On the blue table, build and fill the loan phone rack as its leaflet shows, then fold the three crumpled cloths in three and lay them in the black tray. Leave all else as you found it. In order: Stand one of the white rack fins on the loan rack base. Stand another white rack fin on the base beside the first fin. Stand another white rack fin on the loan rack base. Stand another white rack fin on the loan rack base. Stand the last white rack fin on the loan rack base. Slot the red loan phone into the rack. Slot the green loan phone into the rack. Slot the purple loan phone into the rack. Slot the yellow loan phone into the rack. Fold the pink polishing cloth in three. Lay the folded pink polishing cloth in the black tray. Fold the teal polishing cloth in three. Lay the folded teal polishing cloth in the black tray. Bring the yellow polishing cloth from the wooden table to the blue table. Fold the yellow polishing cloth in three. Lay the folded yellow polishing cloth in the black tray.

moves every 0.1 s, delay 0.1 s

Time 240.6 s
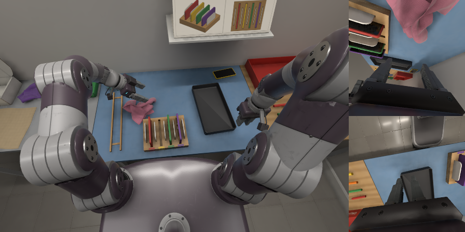C561 R571647321500600500401500490023e553535282 L464656369562577517474500596078e439566308 E497560

R500517499e500518500 L500517499e500518500
R500517499e500518500 L500517499e500518500
R500516499e500518499 L500516499e500517500
R500517499e500518500 L500517499e500518500
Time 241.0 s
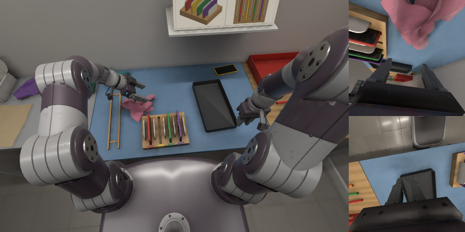C561 R571647321500600500401500490023e554535282 L464656369562577517474500596078e439566307 E497560

R500517499e500518500 L500517499e500518500
R499516499e500518499 L500516499e500517500
R499513499e498517497 L500513499e500516499
R500507499e498512496 L500507499e501511498
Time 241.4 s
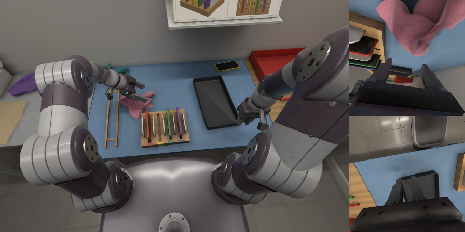C561 R571647321500600500401500490023e553535282 L464656369562577517474500596078e439566307 E497560

hold
hold
hold
hold
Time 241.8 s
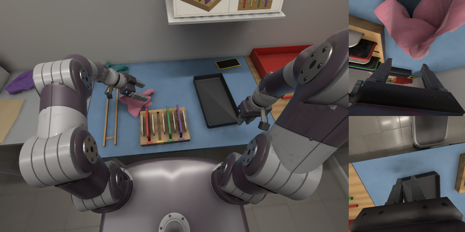C561 R571645321500600501401500490023e553534281 L464654369562577517474500596078e439565307 E497560

hold
L507500503
L516500509
L527500517
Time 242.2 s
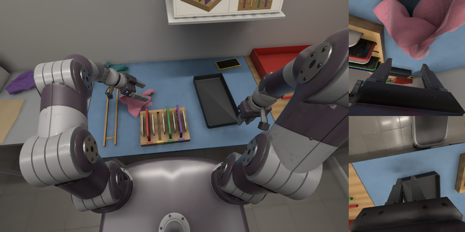C561 R571645321500600500401500490023e553534281 L465654370562577517474500596078e440565307 E497560

L536500523
R500500499 L541499526
L542500526
L542500526
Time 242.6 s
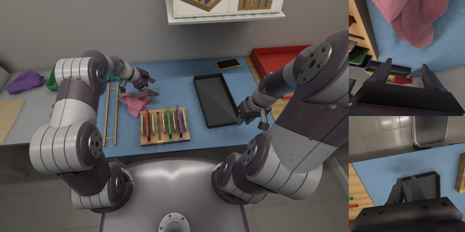C561 R571645321500600500401500490023e553534281 L479655379562577516474500597078e447569314 E497560

L542499527
L542499527
L542499526
L541499526
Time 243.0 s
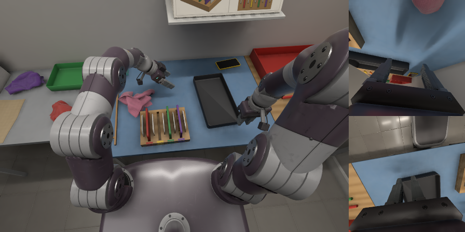C561 R571645321500600501401500490023e553534281 L498655391561577516474500597078e456575322 E497560

L540500526
L536502523
L532504519
L528505516
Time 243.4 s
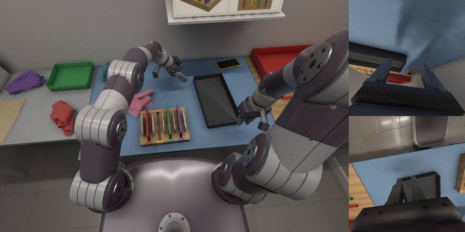C561 R571645321500600501401500490023e553534280 L515656401561577516474501597078e465586329 E497560

L524505514
L518504510
L512502506
L505500503
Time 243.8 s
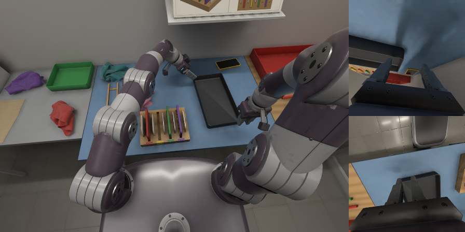C561 R571645321500600501401500490023e552534280 L526659407561577516474500597078e471598333 E497560

L500499501501500499500
hold
L499499499
hold
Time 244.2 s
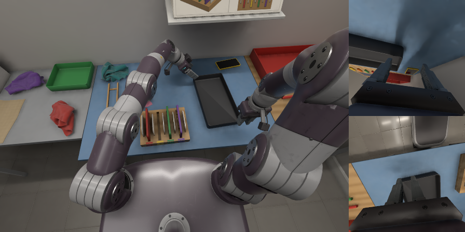C561 R571645321499600500401500490023e553534280 L528659408562577517474500597078e472600334 E497560

hold
L498499499
hold
L498499499
hold
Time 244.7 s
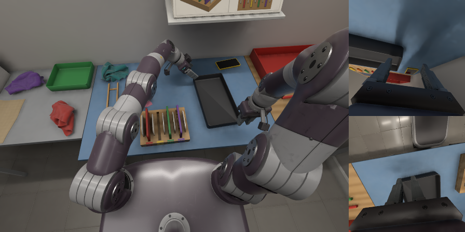C561 R571645321499600500401500490023e553534280 L527659408562577517474500597078e472600334 E497560

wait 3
B500499500
B501498500
B502497500
B502496500
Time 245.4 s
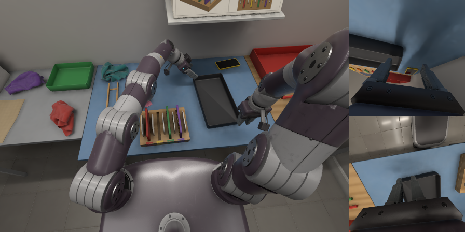C561 R571645321500600501401500490023e553534281 L527659409562577517474500597078e472600334 E497560

B502495500
B503494500
B503494500
B504493500
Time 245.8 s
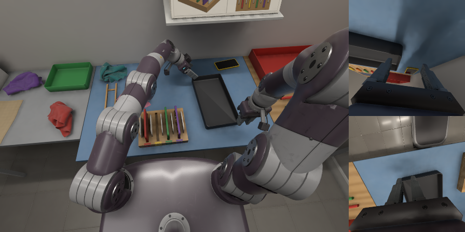C561 R571645321499600501401500490023e553534281 L527659409562577517474500597078e472600334 E497560

B504492500
B504491500
B505490500
B506489500
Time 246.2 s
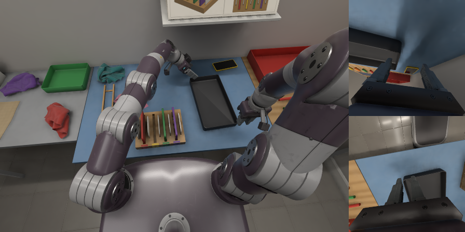C561 R571645321499600500401500490023e553534280 L527659408562577517474500597078e472600334 E497560

B506488500
B506488500
B506488500
B506487500
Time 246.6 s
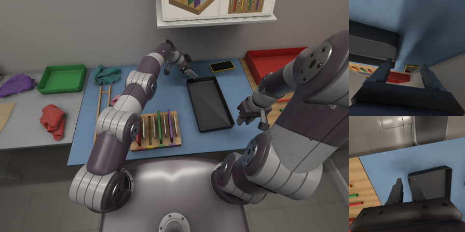C561 R571645321499600500401500490023e553534280 L527659408562577517474500597078e472600334 E497560

B506486500
B507486500
B507486500
B508486500
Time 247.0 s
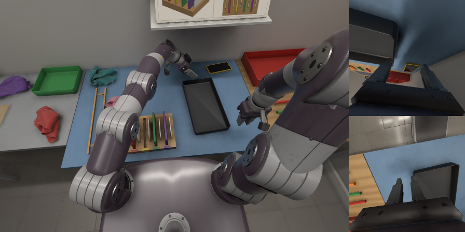C561 R571645321499600501401500490023e552534281 L527659409562577517474500597078e472600334 E497560

B508485500
B507485500
B507485500
B508485500
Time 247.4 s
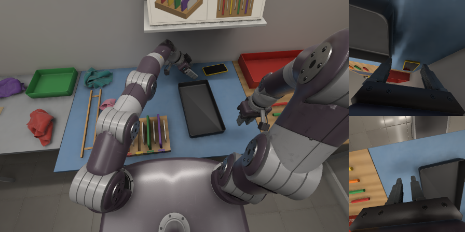C561 R571645321499600500401500490023e553534280 L527659408562577517474500597078e472600334 E497560

B508485500
B507485500
B507485500
B507485500
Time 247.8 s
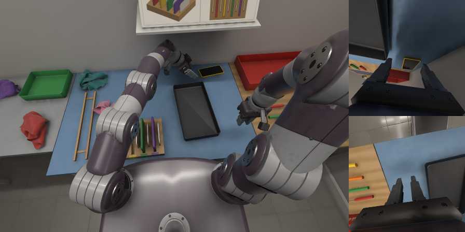C561 R571645321499600500401500490023e553534280 L527659408562577517474500597078e472600334 E497560

B507485500
B507486500
B507486500
B507487500
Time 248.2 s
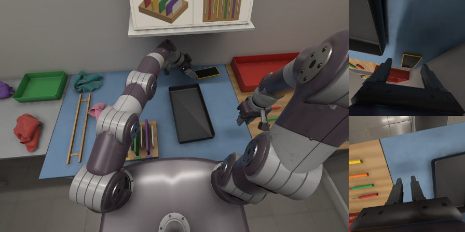C561 R571645321499600500401499490023e552534281 L527659409562577517474500597078e472600334 E497560

B507487500
B506488499
B506488500
B505489500
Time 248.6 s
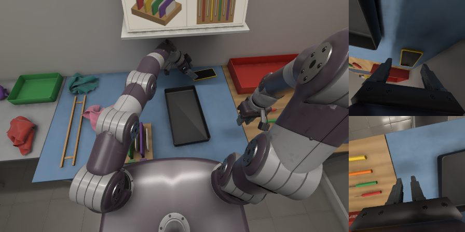C561 R571645321499600500401499490023e552534280 L527659408562577517474500597078e472600334 E497560

B505490500
B505491500
B505491500
B504492500
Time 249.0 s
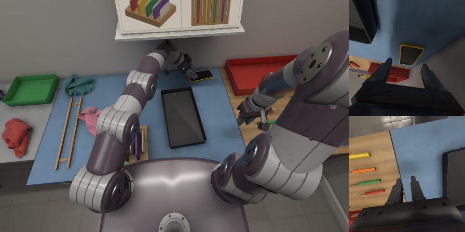C561 R571645321499600501401499490023e552534281 L527659409562577517474500597078e472600334 E497560

B503493500
B503494500
B503494500
B502495500
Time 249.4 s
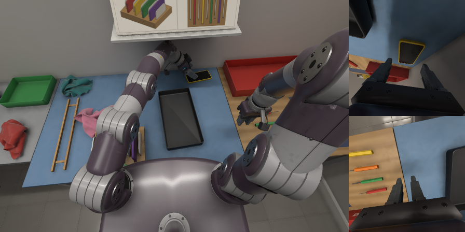C561 R571645321499600500401499490023e552534280 L527659408562577517474500597078e472600334 E497560

B501497500
B501498500
hold
hold
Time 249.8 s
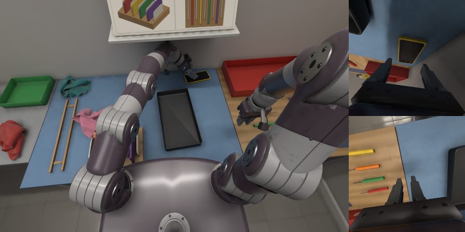C561 R571645321499600500401499490023e552534280 L527659408562577517474500597078e472600334 E497560

hold
hold
L499500499
L499501499
L499503499
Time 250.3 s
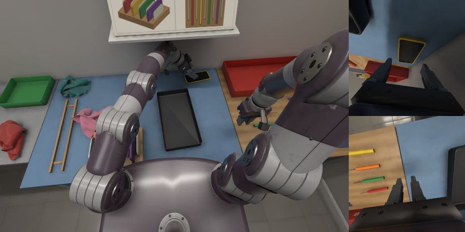C561 R571645321499600500401500490023e553534281 L527659409562577517474500597078e472600334 E497560

L499504499
L499504499
L500503500
L500503500
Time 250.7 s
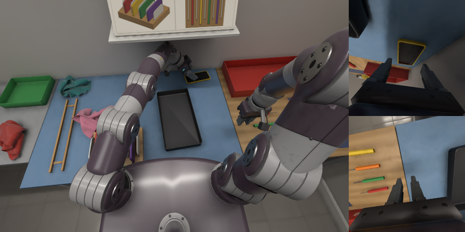C561 R571645321499600500401500490023e553534280 L527661409562577517474500597078e472601334 E497560

L499504499
L499504499
L499504499
L499504499
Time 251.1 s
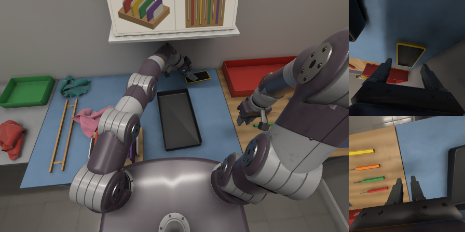C561 R571645321499600500401500490023e553534280 L527664409562577517474500597078e472604334 E497560

L499504499
L500504500
L500504500
L499504499
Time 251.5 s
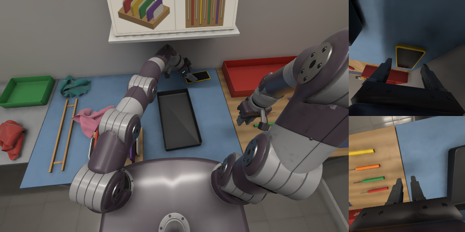C561 R571645321499600500401500490023e553534281 L527666409562577517474500597078e472606335 E497560

L499503499
L499503499
L499503499
L499504499
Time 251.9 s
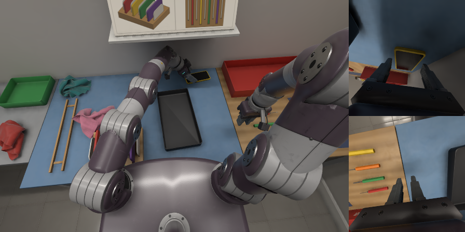C561 R571645321499600500401500490023e553534280 L527668409562577517474500597078e472608335 E497560

L499503499
L499502499
L499503498
L500503498
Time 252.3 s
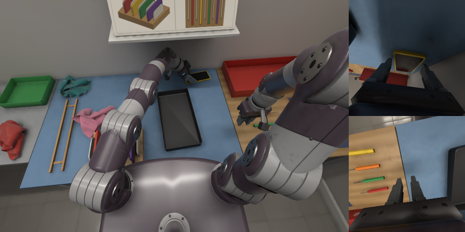C561 R571645321499600500401500490023e553534280 L527670409562577517474500597078e472609335 E497560

L500503499
L499503499
L499502499
L499499499
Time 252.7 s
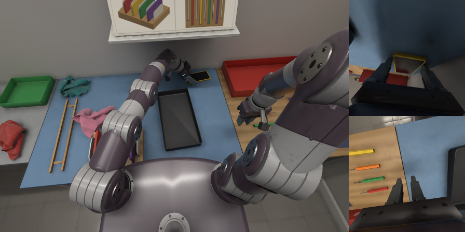C561 R571645321499600501401500490023e553534281 L528671409562577517474500597078e472611335 E497560

hold
hold
hold
hold
hold
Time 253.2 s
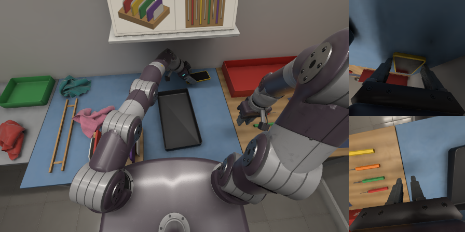C561 R571645321499600500401500490023e553534281 L527671409562577517474500597078e472611335 E497560

L499499499500501500479
hold
hold
hold
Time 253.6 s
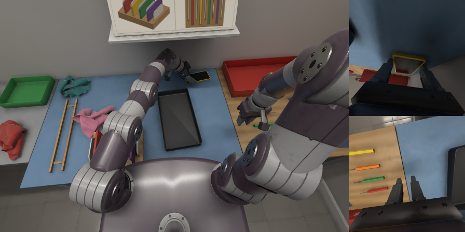C561 R571645321499600500401500490023e553534281 L527671409562577516475500597071e472612335 E497560

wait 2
L499495499
L499491499
L500484498
L499480498
L499477499
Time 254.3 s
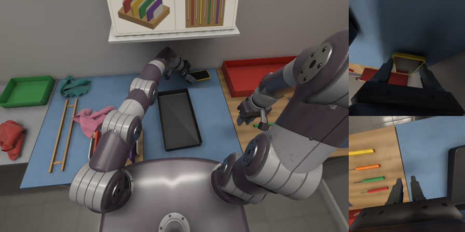C561 R571645321499600500401500490023e553534280 L527668409562577516475500597071e472608335 E497560

L499479499
L499483498
L499489498
L499493499
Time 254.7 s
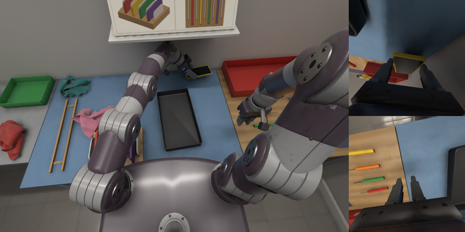C561 R571645321499600500401500490023e553534280 L527660409562577516475500597071e472602335 E497560

hold
L499498499
hold
hold
B497506500
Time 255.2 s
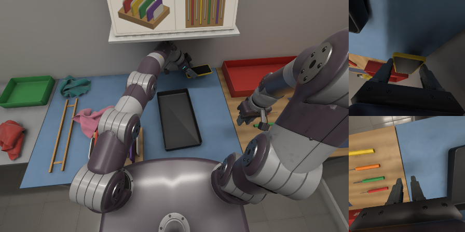C561 R571645321499600500401500490023e553534280 L527659409562577516475500597071e472601335 E497560

B493517500
B488529500
B484540499
B480548499
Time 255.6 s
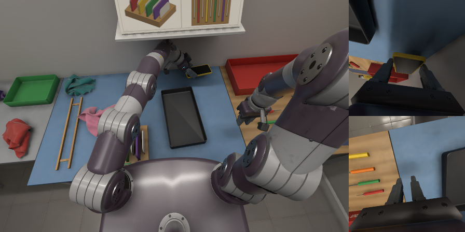C561 R570646321499600500401499490023e553534280 L526659409562577516475500597071e473601335 E497560

B478554500
B476557500
B476557499
B477555499
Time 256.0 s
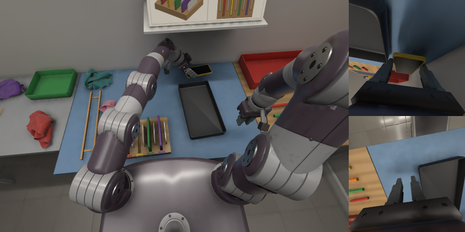C561 R571645321499600500401500490023e555534282 L527659409562577516475500597071e475601336 E497560

B479551499
B483543500
B486534500
B491523500
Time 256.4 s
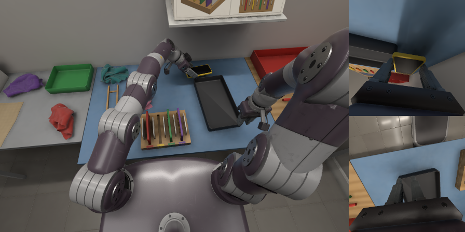C561 R572645321500600501401500490023e556534282 L528658410562577516475500597071e475602336 E497560

B496511500
hold
hold
hold
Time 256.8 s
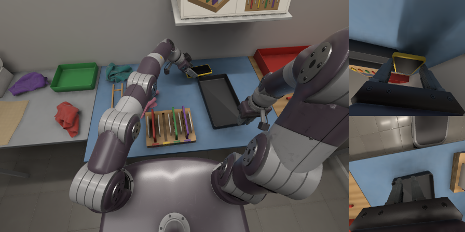C561 R571645321500600500401500490023e553534281 L527659409562577516475500597071e472602335 E497560

hold
hold
hold
hold
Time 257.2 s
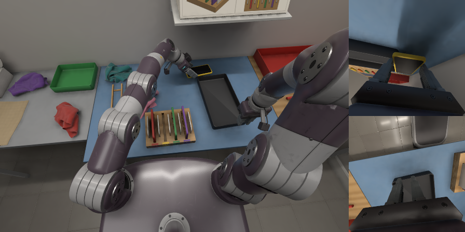C561 R571645321500600501401500490023e553534280 L527659409562577516475500597071e472601335 E497560

L495497497
L489495493
L482493488
L476492484
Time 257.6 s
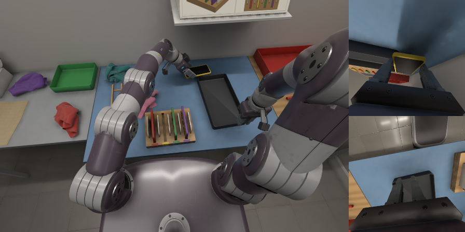C561 R571645321499600500401499490023e552534280 L524658408562577516475500597071e471597334 E497560

L472491481
L471492479
L471494475
L470495471
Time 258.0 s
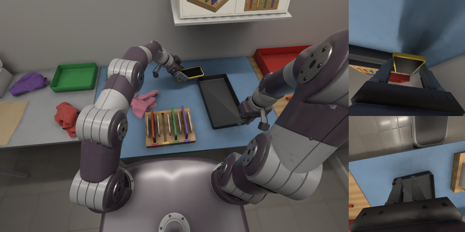C561 R571645321499600500401499490023e553534280 L513655400562576517474500597071e465583329 E497560

L469495469
L469496469
L469496469
L470496470
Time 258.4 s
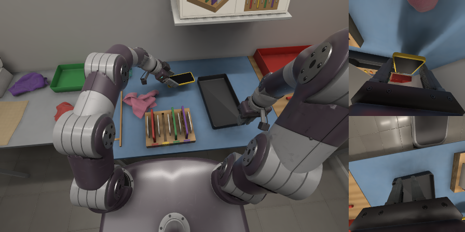C561 R571645321499600500401499490023e553534281 L499654387562576517474499597071e457572321 E497560

L471496470
L472496471
L478496478
L485497485
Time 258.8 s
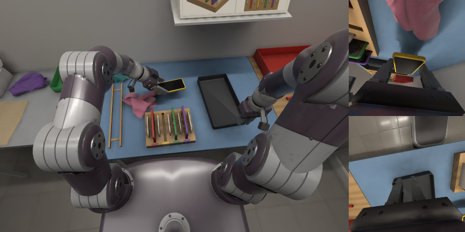C561 R571645321499600500401499490023e553534281 L487652375562576517474499597071e451564313 E497560

L493499492
hold
hold
hold
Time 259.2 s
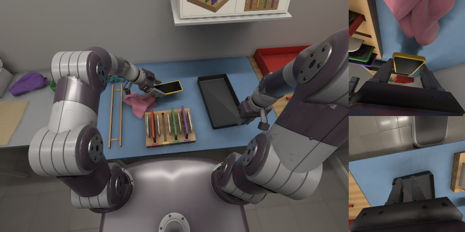C561 R571645321500600500401500490023e553534281 L484652373562577516475500597071e449562310 E497560

hold
hold
L500498500
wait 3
R500498499 L499497499
